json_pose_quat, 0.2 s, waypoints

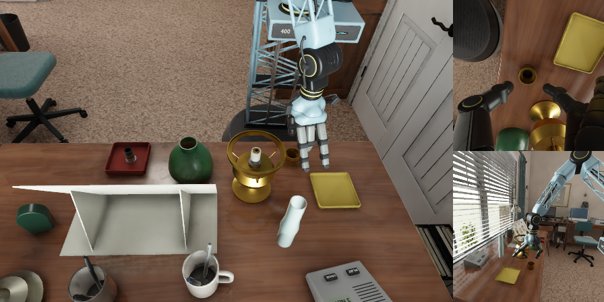R 603 -35 108, 1 0 -100, 96 28 1, 58, tips 0 -42 176, 30 125 157, 0 40 178, -30 122 159. Camera 1240 -246 754, -66 -2 -75, -4 100 1
{"arm": {"position": [0.603, -0.035, 0.108], "rotation": [0.003, 0.600, 0.800, 0.004], "gripper": 0.058, "thumb": [0.000, -0.042, 0.176], "index": [0.030, 0.125, 0.157], "middle": [0.000, 0.040, 0.178], "ring": [-0.030, 0.122, 0.159]}}

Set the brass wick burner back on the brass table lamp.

{"arm": {"position": [0.602, -0.034, 0.089], "rotation": [0.003, 0.603, 0.798, 0.004], "gripper": 0.059, "thumb": [0.000, -0.043, 0.176], "ring": [-0.030, 0.126, 0.156]}}
